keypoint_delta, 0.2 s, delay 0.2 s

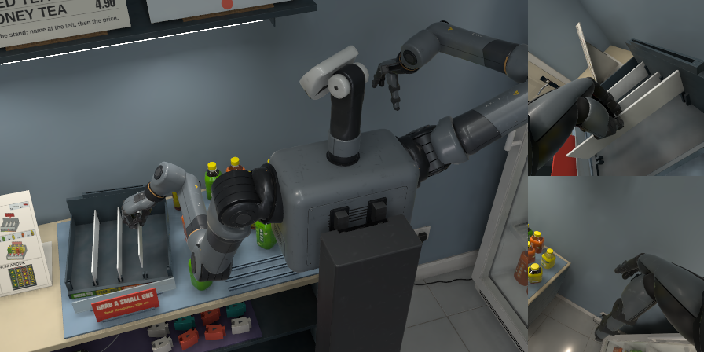R 315 979 1448, 0 100 0, -28 0 96, 96, tips 17 -13 122, 29 106 123, 6 107 125, -18 107 121. L -423 1346 1329, -6 100 -1, 99 6 12, 0, tips 17 -39 123, 24 -54 124, 6 -54 124, -13 -42 57. Camera 1476, -2 66 75, 100 3 0

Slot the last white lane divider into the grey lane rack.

R500500500t500500500 L503506501505499498496499497t504476489i499514494m500511494r500499499
